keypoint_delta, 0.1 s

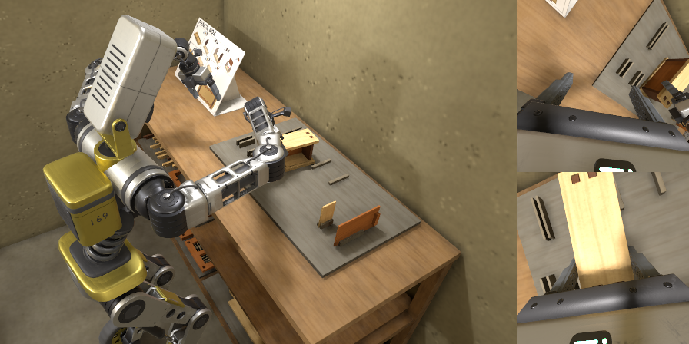R 115 901 1189, 44 87 22, 43 1 -90, 80. L -154 806 1354, 39 91 14, 81 -27 -51, 99. Base. Camera 1014, 3 65 76, 100 -5 0

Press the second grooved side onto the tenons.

R496515499501504487492503505 L501500501500501500500501500 B500500500
